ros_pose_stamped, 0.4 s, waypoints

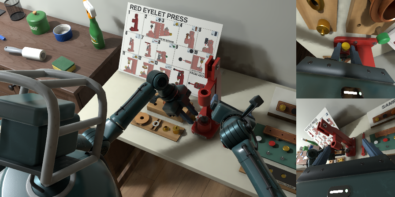R 570 -96 1049, 74 48 -47, 30 -86 -41, 100. L 605 78 850, 26 -49 -83, 96 18 19, 28. Base. Camera -99 -454 1877, 48 51 -72, 65 -75 -10
right_pose: {position: {x: 0.5698, y: -0.0958, z: 1.0485}, orientation: {x: -0.856, y: -0.042, z: -0.444, w: 0.259}}
right_gripper: {position: 0.1000}
left_pose: {position: {x: 0.6055, y: 0.0777, z: 0.8498}, orientation: {x: 0.631, y: 0.719, z: -0.105, w: 0.270}}
left_gripper: {position: 0.0285}
base: {forward: 0.0000, left: 0.0000, turn_left: 0.000}

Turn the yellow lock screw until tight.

right_pose: {position: {x: 0.5699, y: -0.0958, z: 1.0484}, orientation: {x: -0.857, y: -0.042, z: -0.444, w: 0.259}}
left_pose: {position: {x: 0.6029, y: 0.0775, z: 0.8487}, orientation: {x: 0.615, y: 0.739, z: -0.173, w: 0.212}}
base: {forward: 0.0000, left: -0.0001, turn_left: 0.000}
